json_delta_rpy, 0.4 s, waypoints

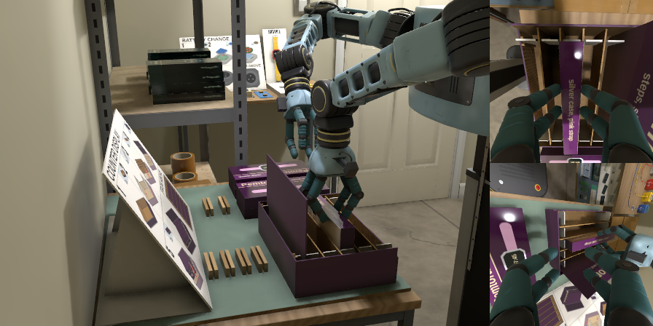R 370 -104 183, 7 62 -78, -3 79 62, 37, tips 19 -27 131, 19 27 131, -19 27 131, -19 -27 131. L 390 87 117, 0 0 -100, 100 -2 0, 26, tips 19 20 130, 19 -22 131, -19 -22 131, -19 21 130. Base. Camera 750 890 525, -22 -92 -34, -97 24 -2

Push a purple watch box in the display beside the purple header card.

{"right": {"position": {"x": -0.3, "y": 0.0, "z": 0.1}, "thumb": {"thumb_x": 0.0, "thumb_y": -0.2, "thumb_z": 0.0}, "index": {"index_x": 0.0, "index_y": -0.2, "index_z": 0.3}, "middle": {"middle_x": 0.0, "middle_y": -0.2, "middle_z": 0.3}, "ring": {"ring_x": 0.0, "ring_y": -0.6, "ring_z": 0.6}}, "left": {"position": {"x": -2.3, "y": 14.8, "z": 35.7}, "rotation": {"roll": -5.3, "pitch": 0.8, "yaw": 12.4}, "grip": 0.32, "thumb": {"thumb_x": 0.0, "thumb_y": 5.5, "thumb_z": -0.1}, "index": {"index_x": 0.0, "index_y": -5.1, "index_z": -0.3}, "middle": {"middle_x": 0.0, "middle_y": -5.3, "middle_z": -0.1}, "ring": {"ring_x": 0.0, "ring_y": 5.3, "ring_z": -0.1}}, "base": {"forward": -0.1, "left": 0.1, "turn_left": 0.0}}
